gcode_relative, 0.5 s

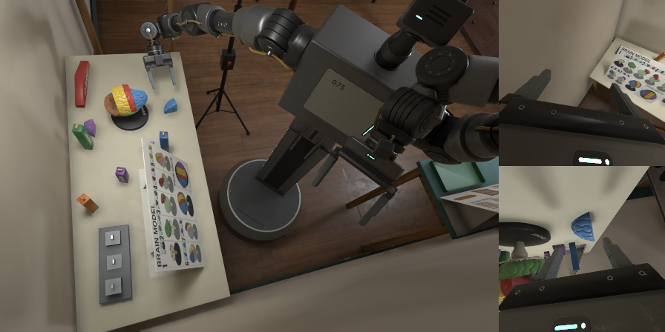R 98 -654 885, 46 63 -63, -81 59 0, 76. L 413 59 1431, 71 0 -71, -31 -90 -32, 110. Base. Camera 713 -112 1955, -43 -4 -90, -51 84 21

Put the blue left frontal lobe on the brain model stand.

T1 G91 G1 X0.7 Y2.1 Z-2.5 A0.3 B-0.2 C0.4 S75.9
